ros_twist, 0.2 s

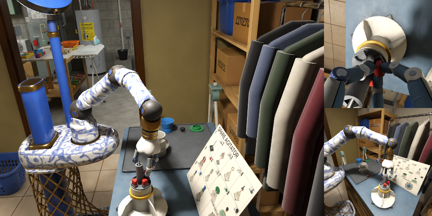R 402 -435 186, -15 -7 -99, 94 -32 -12, 10, tips 0 -14 146, 12 7 146, -11 6 146. Base. Camera 457 -1264 803, 2 92 -39, 100 -4 -4

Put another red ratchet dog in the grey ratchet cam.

twist: {linear: {x: -0.003, y: 0.000, z: 0.000}, angular: {x: 0.16, y: 0.04, z: 0.22}}
gripper: {position: 0.000}
thumb: {thumb_x: 0.000, thumb_y: 0.000, thumb_z: 0.000}
index: {index_x: 0.000, index_y: 0.000, index_z: 0.000}
middle: {middle_x: 0.000, middle_y: 0.000, middle_z: 0.000}
cmd_vel: {linear: {x: 0.000, y: 0.000}, angular: {z: 0.00}}
